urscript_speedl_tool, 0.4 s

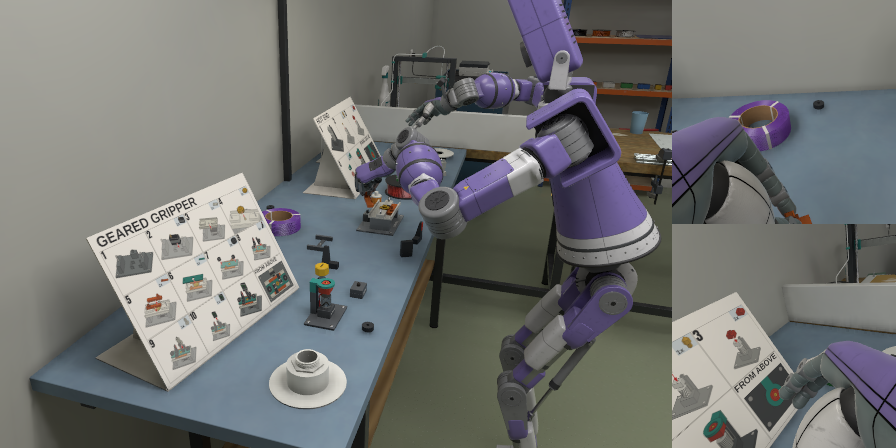R 267 431 1895, -70 71 -2, -3 0 100, 83, tips 15 -2 124, 24 95 125, 7 96 125, -10 40 66. L 90 552 1535, -6 91 41, 99 1 12, 0, tips 16 -36 124, 16 -54 125, 6 -44 67, -10 -41 59. Base. Camera 657, 0 39 92, 100 0 0

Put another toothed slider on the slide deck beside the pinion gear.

speedl(in_tool([0.000, 0.000, 0.000, 0.00, 0.00, 0.00]), a=5) # right
rq_move(36) # right
set_thumb([0.000, 0.000, 0.000]) # right
set_index([0.000, 0.000, 0.000]) # right
set_middle([0.000, 0.000, 0.000]) # right
set_ring([0.000, 0.000, 0.000]) # right
speedl(in_tool([0.056, 0.073, 0.001, -0.32, 0.01, 0.66]), a=5) # left
rq_move(255) # left
set_thumb([0.000, -0.003, -0.002]) # left
set_index([0.000, 0.000, 0.000]) # left
set_middle([0.000, -0.001, -0.002]) # left
set_ring([0.000, 0.000, 0.000]) # left
set_base([0.000, 0.000, 0.000])
